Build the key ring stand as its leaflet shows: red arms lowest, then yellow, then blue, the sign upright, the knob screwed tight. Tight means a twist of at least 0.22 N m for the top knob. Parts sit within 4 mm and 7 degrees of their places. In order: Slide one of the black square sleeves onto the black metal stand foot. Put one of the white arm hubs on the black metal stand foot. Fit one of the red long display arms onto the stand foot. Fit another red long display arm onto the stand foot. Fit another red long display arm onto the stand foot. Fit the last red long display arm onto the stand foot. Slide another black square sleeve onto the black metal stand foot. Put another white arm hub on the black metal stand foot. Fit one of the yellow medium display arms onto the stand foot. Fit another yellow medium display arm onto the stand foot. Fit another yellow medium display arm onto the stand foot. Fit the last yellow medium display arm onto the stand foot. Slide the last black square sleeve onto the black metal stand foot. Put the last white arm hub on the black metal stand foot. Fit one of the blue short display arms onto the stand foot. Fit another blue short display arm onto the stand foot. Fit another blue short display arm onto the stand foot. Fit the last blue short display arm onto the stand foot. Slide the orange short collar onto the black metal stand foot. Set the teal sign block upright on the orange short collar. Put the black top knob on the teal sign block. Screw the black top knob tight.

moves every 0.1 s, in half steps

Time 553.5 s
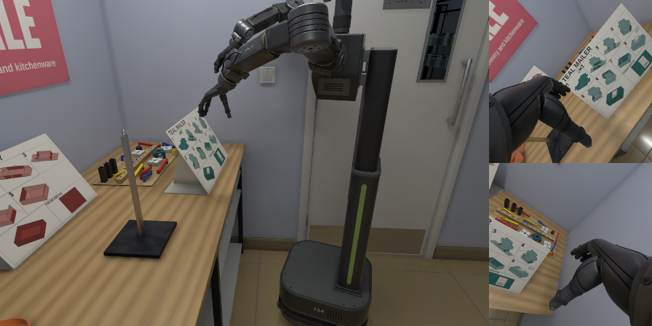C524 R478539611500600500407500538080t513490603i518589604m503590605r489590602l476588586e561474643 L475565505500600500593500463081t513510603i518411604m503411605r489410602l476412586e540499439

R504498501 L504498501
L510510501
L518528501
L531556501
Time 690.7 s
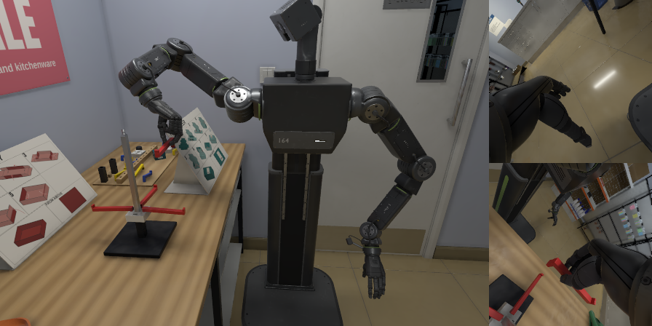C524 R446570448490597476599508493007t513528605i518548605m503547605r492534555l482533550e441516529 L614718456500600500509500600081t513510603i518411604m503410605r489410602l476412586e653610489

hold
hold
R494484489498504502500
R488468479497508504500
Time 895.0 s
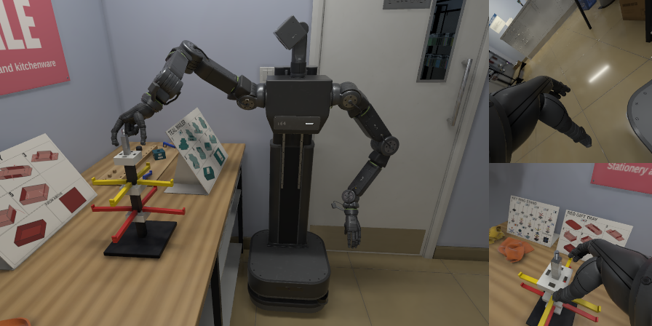C524 R419569444497584447400502508067t512499604i520579605m505579605r492534555l482533550e448519540 L622726534500600500509500600081t513510603i518411604m503410605r489410602l476412586e661618567

R486492526500486502500t500508500i500492500m500492500e472512540
R468490542498474504500t500512500i500488500m500488500
R446492556496468504500t500512500i500488500m500488500
R422502566496462504500t500511500i500488500m500488500
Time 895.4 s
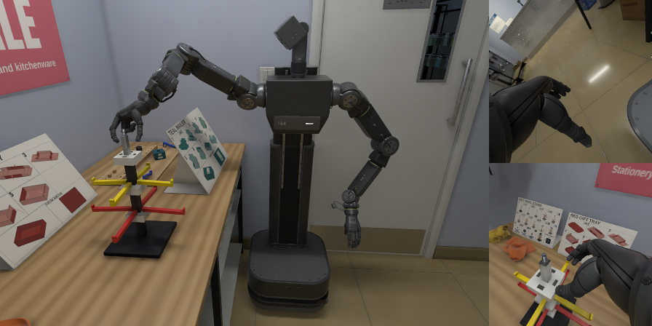C524 R415567449502584446400500497045t512510605i520568605m505568605r492534555l482533550e442522549 L622726534500600500509500600081t513510603i518411604m503410605r489410602l476412586e661618567

R404512572496462506500t500510500i500489500m500489500
R390524576496464506500t500508500i500495500m500495500
R386536576498468504500t500503500i500496500m500496500
R386546580498472502500i500499500m500499500
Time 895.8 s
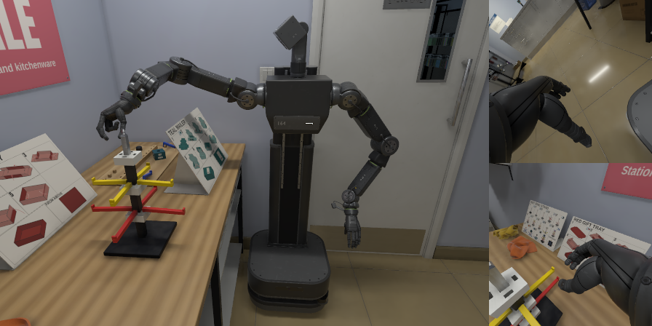C524 R398570461510583446403498478027t512520605i520559605m505559605r492534555l482533550e432535565 L622726534500600500509500600081t513510603i518411604m503410605r489410602l476412586e661618567

R394554580498476502500t501508498i500494499m500494498e470610566
R406562584498482500500t500502500i500499500m500499500e484564556
R416568588500486500500t501508498i500496499m500496499
R428570600500492498500t500498501i500502501m500502501
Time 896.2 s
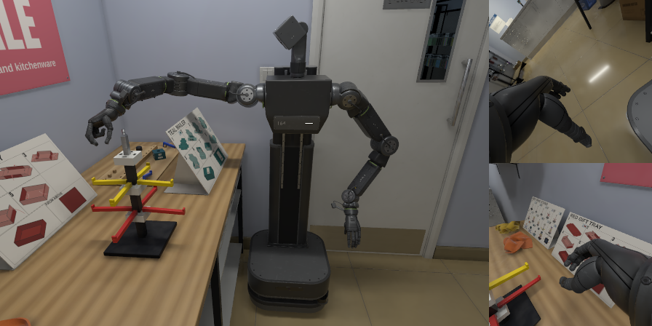C524 R382579475517583446406497466019t513524604i520555605m505556605r492534555l482533550e429547575 L621726534500600500509500600081t513510603i518411604m503410605r489410602l476412586e661618567

R436572612500498498500i500502500
R450576622500504496500
R464578626500508494500
R484580630500512494500
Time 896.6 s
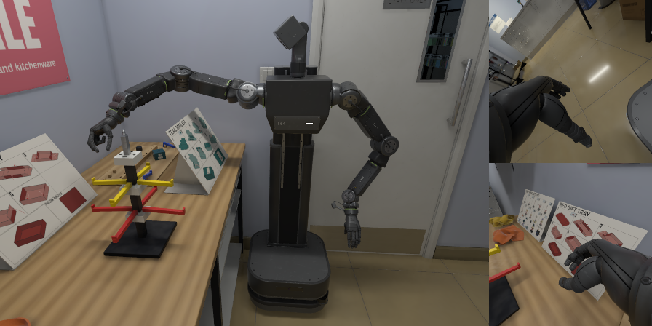C524 R374591492519582446406499465022t513522605i520557605m505557605r492534555l482533550e431543584 L622726534500600500509500600081t513510603i518411604m503410605r489410602l476412586e661618567

R500580630502514494500
R516580630502518492500
R528578628502520492500
R538576624502524490500
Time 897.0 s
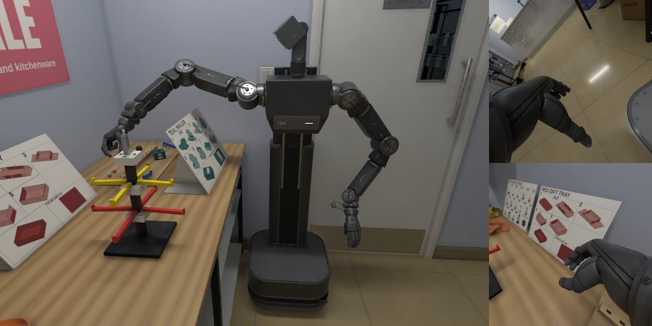C524 R375604512517581444404502474022t513522605i520557605m505557605r492534555l482533550e435537594 L622726534500600500509500600081t513510603i518411604m503410605r489410602l476412586e661618567

R546576622502526490500
R552574616502528490500
R554570610502530490500
R550562598502532492500
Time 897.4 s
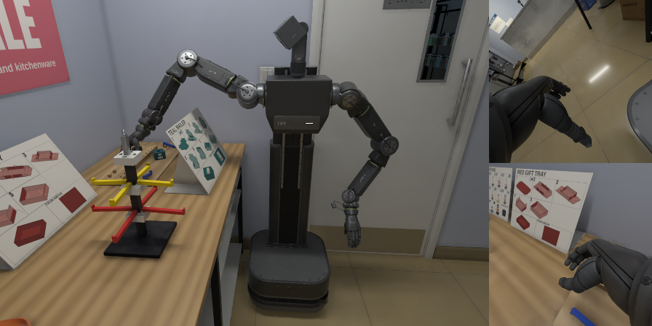C524 R383616531513580442401507488022t513522605i520557605m505557605r492534555l482533550e439527593 L622726534500600500509500600081t513510603i518411604m503410605r489410602l476412586e661618567

R544554584502530492500
R534544566502526494500e500486472
R526536548502520494500
R518522530
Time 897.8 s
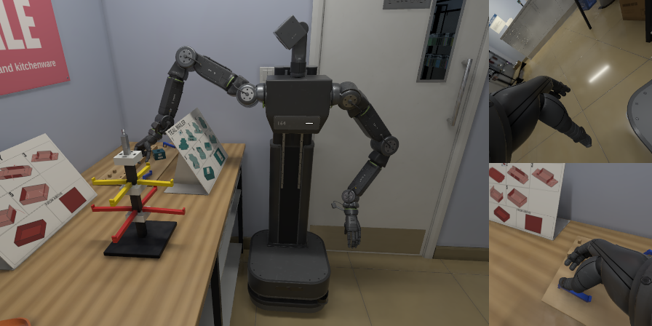C524 R389624542507580440401511504022t513522605i520557605m505557605r492534555l482533550e440523588 L622726534500600500509500600081t513510603i518411604m503410605r489410602l476412586e661618567

R510512514502506498500
hold
hold
hold
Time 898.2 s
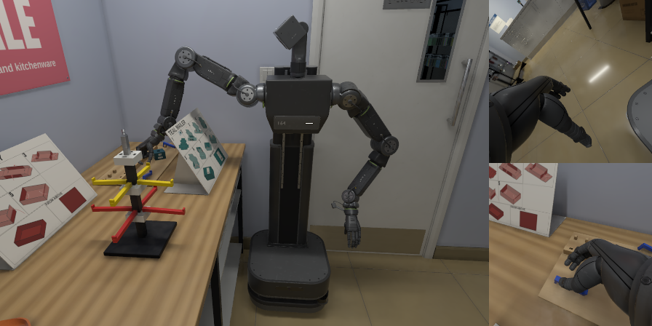C524 R390626544506580441401512506022t513522605i520557605m505557605r492534555l482533550e439523587 L622726534500600500509500600081t513510603i518411604m503410605r489410602l476412586e661618567

hold
hold
hold
R502498498
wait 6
R500518498
R500540496500498500500
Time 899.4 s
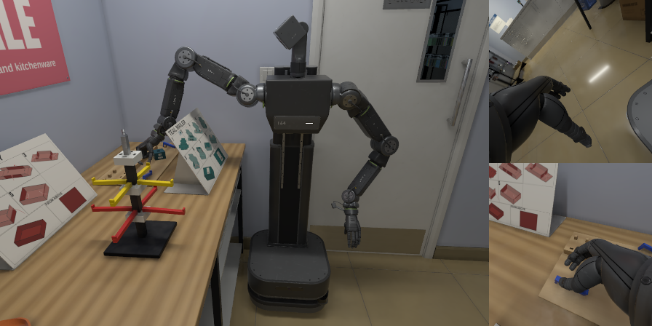C524 R390626544506580441401512506022t513522605i520557605m505557605r492534555l482533550e439524587 L622726534500600500509500600081t513510603i518411604m503410605r489410602l476412586e661618567

R500560496
R500570498500498500500
R500566500
R502554500
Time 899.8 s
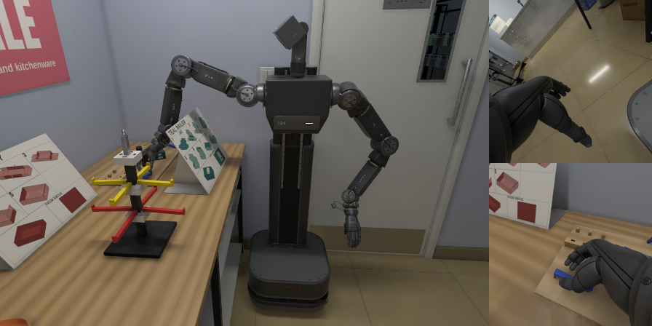C524 R390637543507580441401512505023t513522605i520557605m505557605r492534555l482533550e435532584 L622726534500600500509500600081t513510603i518411604m503410605r489410602l476412586e661618567

R502534500
hold
R502504500
hold
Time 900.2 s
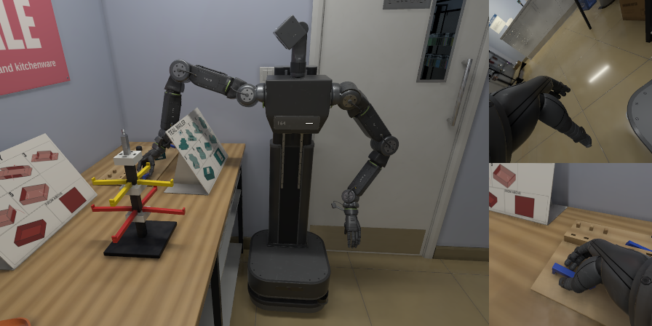C524 R390641543507580441401512505022t513522605i520557605m505557605r492534555l482533550e433536583 L622726534500600500509500600081t513510603i518411604m503410605r489410602l476412586e661618567

hold
Rt500508500i498493500m498491500
hold
Ri498493500
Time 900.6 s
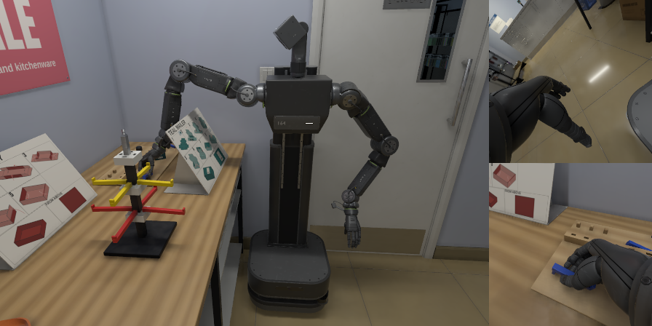C524 R390641543507580441401512505011t513528605i518552605m503550606r492534555l482533550e433536583 L622726534500600500509500600081t513510603i518411604m503410605r489410602l476412586e661618567

Ri499495500
Rt500504499i500497500m500495498
Rt500506499i500495500m501493498
Rt500508497i500494499m501492497
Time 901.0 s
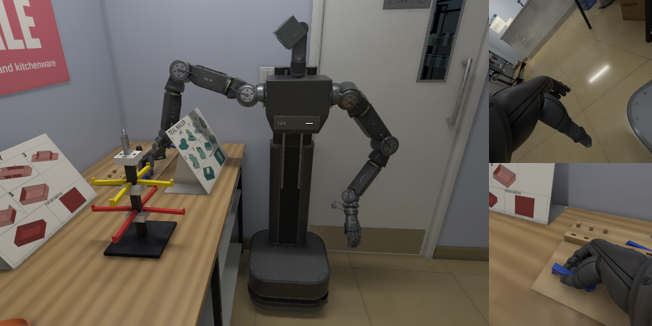C524 R390641543507580441401512505009t513527605i518549606m503548606r492534555l482533550e433536583 L622726534500600500509500600081t513510603i518411604m503410605r489410602l476412586e661618567

Rt500509496i500493498m501492496
Rt500511495i500493497
Rt501514495
hold
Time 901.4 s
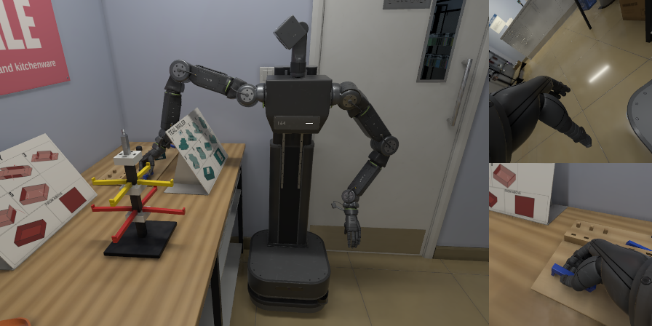C524 R390641543507580441401512505007t513527604i518547605m504547605r492534555l482533550e433536583 L622726534500600500509500600081t513510603i518411604m503410605r489410602l476412586e661618567

hold
R502478500
R500456500500498500500
R496426494502494496500
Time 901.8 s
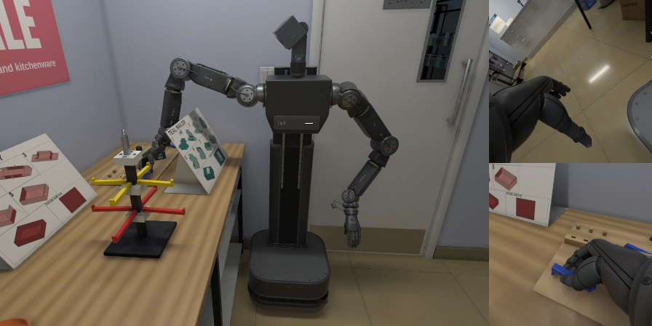C524 R390637543507580441401512505007t513527604i518548605m504547605r492534555l482533550e434534584 L621726534500600500509500600081t513510603i518411604m503410605r489410602l476412586e661618567

R488406488502490494500e536442544
R474396472504486490500e538458568
R460394458506484490500
R442396444508484490500e516530588
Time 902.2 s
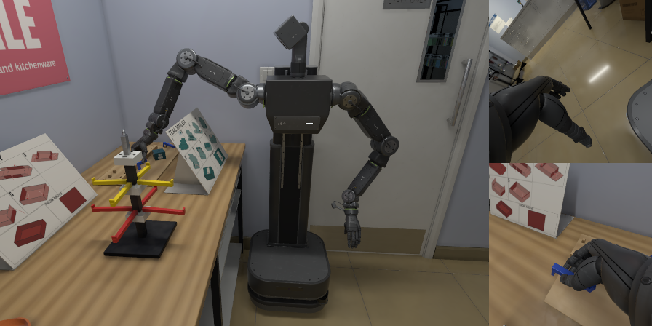C524 R386622538516581444402517497007t514527604i518548605m504547605r492534555l482533550e439526592 L622726534500600500509500600081t513510603i518411604m503410605r489410602l476412586e661618567

R432400430508486492500e496554562
R430406418508486492500e480558518
R434410406506488492500e468554476
R442414396506490494500
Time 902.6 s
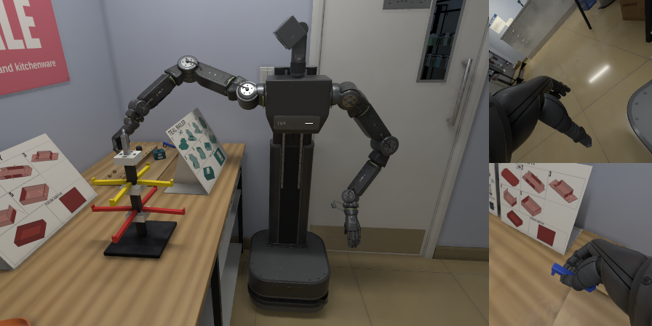C524 R374607525524582449403522491007t514528604i518548605m504547605r492534555l482533550e438535598 L621726534500600500509500600081t513510603i518411604m503410605r489410602l476412586e661618567

R452414390508490496500
R470412388508492500500
R488410388508494502500
R512410392508496504500
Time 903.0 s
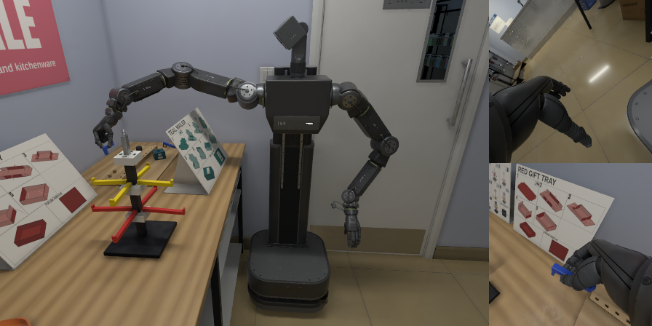C524 R369593507527585454404524487007t514528604i518548605m504547605r492534555l482533550e432540586 L621726534500600500509500600081t513510603i518411604m503410605r489410602l476412586e661618567

R536410398508498506500
R558410404508500506500
R578412410506502508500
R592418416506504510500
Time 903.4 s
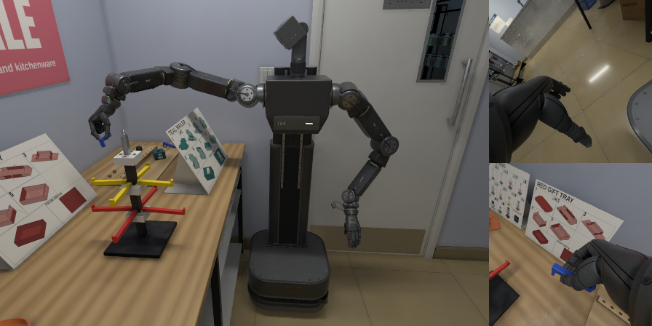C524 R377580492524588459403521489007t514528604i518548605m504547605r492534555l482533550e431539577 L622726534500600500509500600081t513510603i518411604m503410605r489410602l476412586e661618567

R602424420506504510500
R610432422504506510500
R616440422504506510500
R618448420504506512500
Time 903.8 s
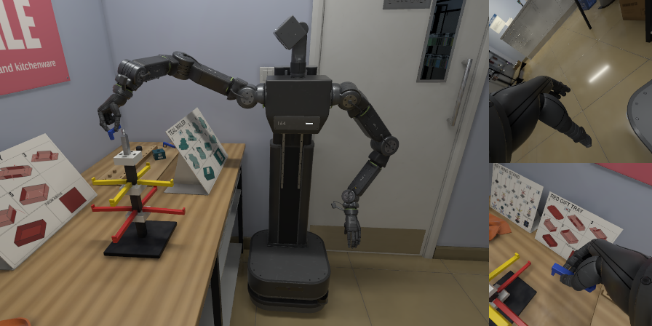C524 R393569479517591461401515493007t514528604i518548605m504547605r492534555l482533550e435528571 L622726534500600500509500600081t513510603i518411604m503410605r489410602l476412586e661618567

R618456416504508512500
R614468410502508510500
R606478408500510510500
R590488410500508510500
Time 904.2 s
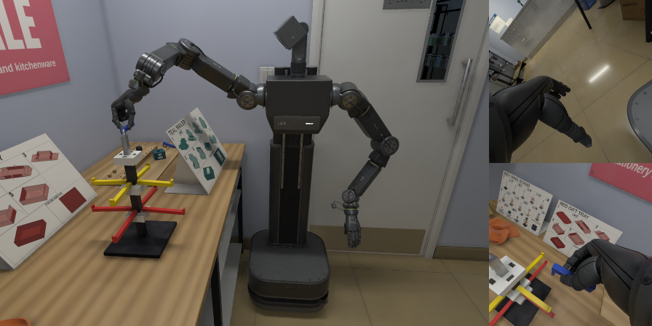C524 R410564465509592463400509499007t514528604i518548605m504547605r492534555l482533550e443517558 L622726534500600500509500600081t513510603i518411604m503410605r489410602l476412586e661618567

R574494418500508508500
R556500432500506506500e534492428
R540502448498506504500e518506444
R524502468e506510466
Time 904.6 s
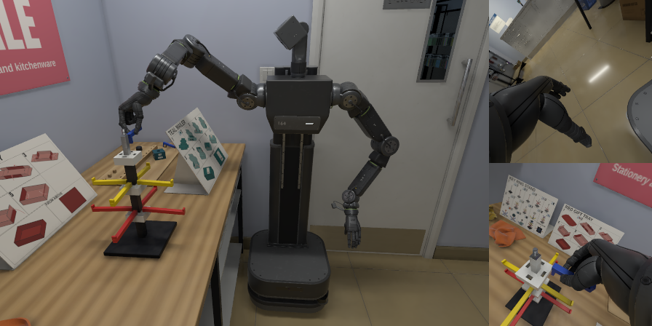C524 R418564453504593463400505503007t514528604i518548605m504547605r492534555l482533550e449514545 L622726534500600500509500600081t513510603i518411604m503410605r489410602l476412586e661618567

hold
hold
hold
R502498502
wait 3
R500498504
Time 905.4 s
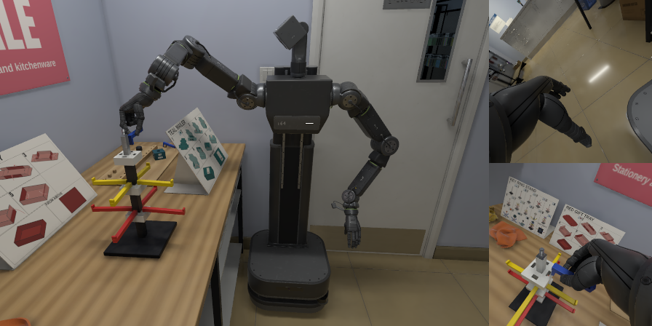C524 R419564452504592462400505503007t514528604i518548605m504547605r492534555l482533550e449515543 L622726534500600500509500600081t513510603i518411604m503410605r489410602l476412586e661618567

R500498506
hold
hold
hold
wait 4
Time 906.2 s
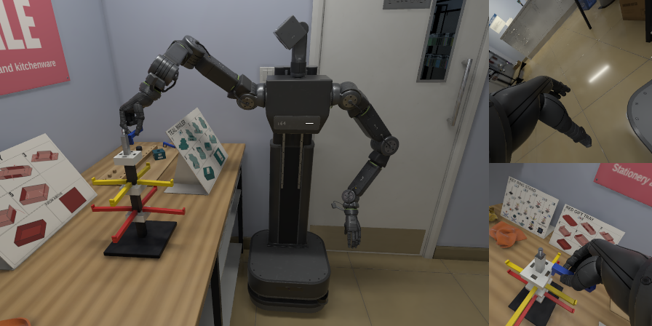C524 R419564452504592462400505503007t514528604i518548605m504547605r492534555l482533550e449515544 L622726534500600500509500600081t513510603i518411604m503410605r489410602l476412586e661618567

R502504496500500504500
R502512488500498506500
R502518484498498506500
R502522484498498506500e496516484
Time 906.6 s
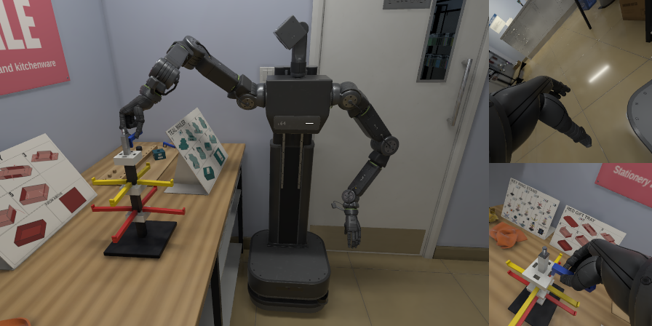C524 R419566450501592462400503502007t514528604i518548605m504547605r492534555l482533550e450515542 L622726534500600500509500600081t513510603i518411604m503410605r489410602l476412586e661618567

R502524490e490520490
R502522496e488520494
R500516502e490514498
R500508502
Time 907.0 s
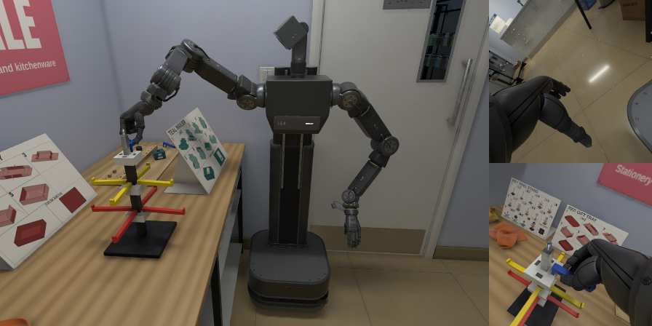C524 R419570449500592462400501502007t514528604i518548605m504547605r492534555l482533550e448518541 L622726534500600500509500600081t513510603i518411604m503410605r489410602l476412586e661618567

hold
hold
hold
R502508502
R502518502
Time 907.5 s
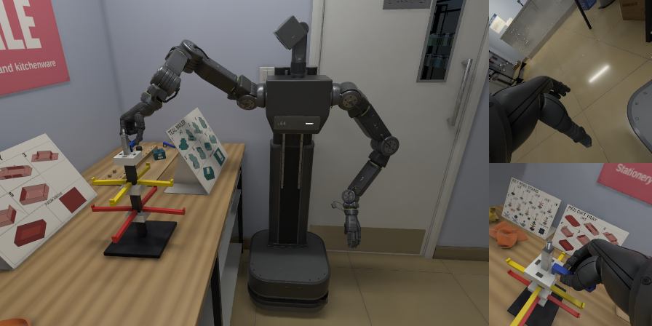C524 R419571449500592462400501502007t514528604i518548605m504547605r492534555l482533550e448518541 L622726534500600500509500600081t513510603i518411604m503410605r489410602l476412586e661618567

hold
R500510504
hold
hold
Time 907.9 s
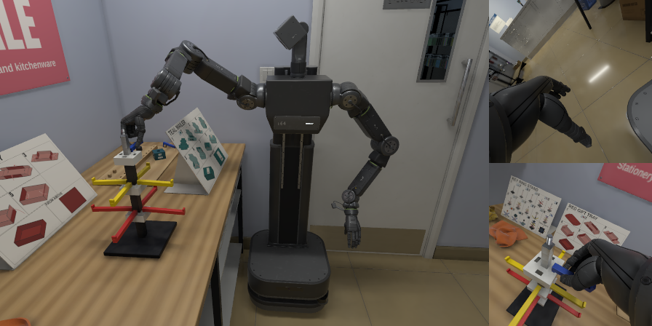C524 R419573449500592462400501502007t514528604i518548605m504547605r492534555l482533550e448519541 L622726534500600500509500600081t513510603i518411604m503410605r489410602l476412586e661618567

R502498502
hold
hold
hold
